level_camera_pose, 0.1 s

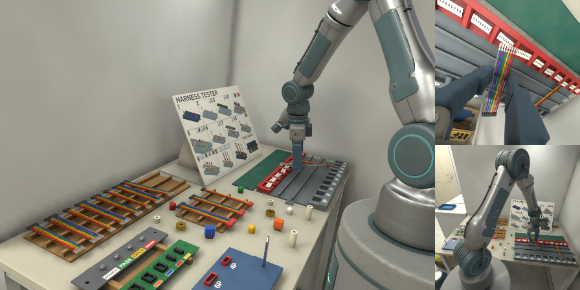R 305 396 1084, 17 98 9, 22 -13 97, 28. Base. Camera 466, 3 31 95, 100 -8 0
R576599521517598509522487597028 B500500500

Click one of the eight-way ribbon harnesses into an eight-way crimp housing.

R584604526522598504544487589019
